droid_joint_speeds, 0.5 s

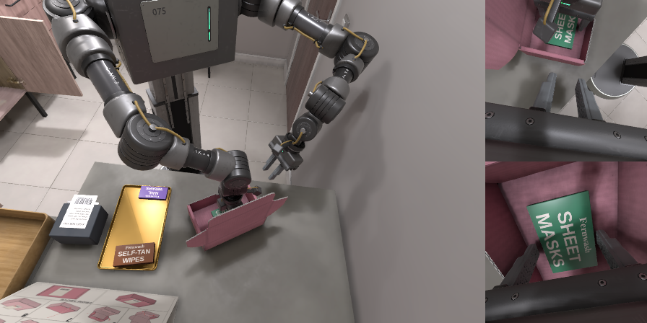R joints 76 -2 -114 66 -63 -4 73, 520 -29 31, 0 0 -100, 100 -4 0, 86. L joints 80 34 -94 101 -60 1 63, 503 123 173, -2 -42 -91, -100 5 0, 30. Torso joints 865. Base. Camera 832 -240 874, -47 35 -81, 49 87 9

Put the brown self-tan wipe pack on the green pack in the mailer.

[0.23, 0.36, 0.22, 0.59, -0.20, -0.02, 0.25, 0.27, 0.00, -0.01, 0.00, -0.01, 0.00, 0.00, 0.00, 0.73, -0.001, 0.000, 0.000, 0.000]
